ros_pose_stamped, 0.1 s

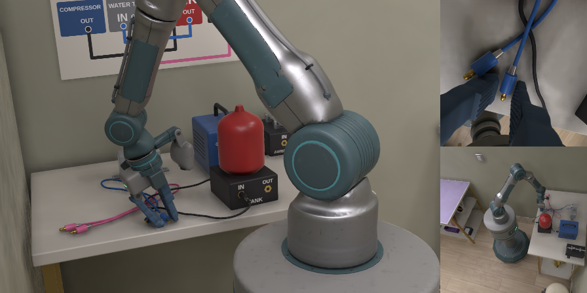R 314 329 15, 18 -26 -95, 52 -79 32, 20. Base. Camera -913 108 606, 94 8 -33, 6 -100 -5
pose: {position: {x: 0.3135, y: 0.3290, z: 0.0148}, orientation: {x: 0.945, y: 0.284, z: 0.051, w: 0.155}}
gripper: {position: 0.0203}
base: {forward: 0.0000, left: 0.0000, turn_left: 0.000}

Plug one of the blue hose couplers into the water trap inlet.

pose: {position: {x: 0.3246, y: 0.3363, z: 0.0140}, orientation: {x: 0.945, y: 0.284, z: 0.053, w: 0.155}}
base: {forward: -0.0001, left: -0.0001, turn_left: 0.000}
